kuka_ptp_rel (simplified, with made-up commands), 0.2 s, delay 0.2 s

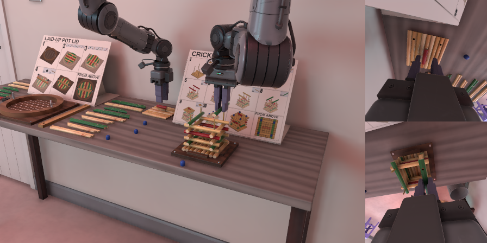R joints -13 3 -24 107 -37 -95 60, 288 -66 160, 0 0 -100, 1 -100 0, 12. L joints 22 11 -6 52 -37 -69 -55, 513 278 68, 0 0 -100, -100 5 0, 30. Torso joints 650. Base. Camera -629 -400 501, 83 42 -38, 46 -89 1

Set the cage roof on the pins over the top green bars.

R: PTP_REL {A1 0.11, A2 0.09, A3 -0.15, A4 -0.08, A5 0.07, A6 -0.06, A7 0.15}
R: GRIP(0.0)
L: PTP_REL {A1 0.13, A2 -0.07, A3 -0.13, A4 -0.28, A5 0.21, A6 0.17, A7 -0.11}
